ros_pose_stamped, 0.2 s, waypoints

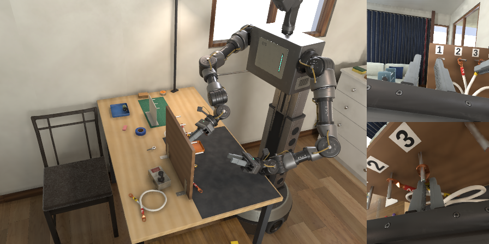R 688 111 1021, 88 5 -47, -17 -90 -40, 9. L 607 336 1042, 87 -27 42, -23 -96 -14, 26. Base. Camera 1319 1087 1924, -43 -70 -57, -87 50 3
right_pose: {position: {x: 0.6877, y: 0.1111, z: 1.0205}, orientation: {x: -0.840, y: 0.177, z: -0.495, w: 0.133}}
right_gripper: {position: 0.0093}
left_pose: {position: {x: 0.6067, y: 0.3358, z: 1.0421}, orientation: {x: 0.523, y: -0.120, z: 0.842, w: 0.061}}
left_gripper: {position: 0.0263}
base: {forward: 0.0000, left: 0.0000, turn_left: 0.000}

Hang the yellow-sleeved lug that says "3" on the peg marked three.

right_pose: {position: {x: 0.6933, y: 0.1107, z: 1.0213}, orientation: {x: -0.840, y: 0.177, z: -0.496, w: 0.134}}
right_gripper: {position: 0.0000}
left_pose: {position: {x: 0.6066, y: 0.3357, z: 1.0423}, orientation: {x: 0.523, y: -0.120, z: 0.842, w: 0.061}}
